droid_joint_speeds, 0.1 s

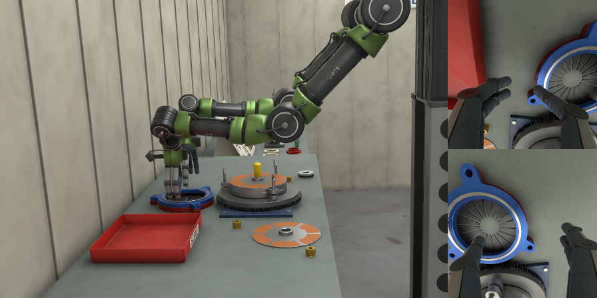R joints -8 37 60 38 -91 100, 679 -76 76, 0 -3 -100, 0 -100 3, 126, tips 0 -73 147, 12 72 148, -12 71 148. L joints -3 36 61 38 -94 97, 680 125 76, 0 3 -100, 0 -100 -3, 36, tips 0 27 145, 12 -26 146, -12 -26 147. Torso joints 673. Base. Camera 301 1611 519, 15 -97 -20, -99 -14 -6

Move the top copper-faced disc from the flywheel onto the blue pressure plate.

[0.00, 0.00, 0.00, 0.00, 0.00, 0.00, 0.00, 0.000, 0.000, 0.000, 0.000, 0.000, 0.000, 0.000, 0.000, 0.000, 0.00, 0.00, 0.00, 0.00, 0.00, 0.00, 0.71, 0.000, 0.000, 0.000, 0.000, 0.000, 0.000, 0.000, 0.000, 0.000, 0.000, 0.000, 0.000, 0.00]
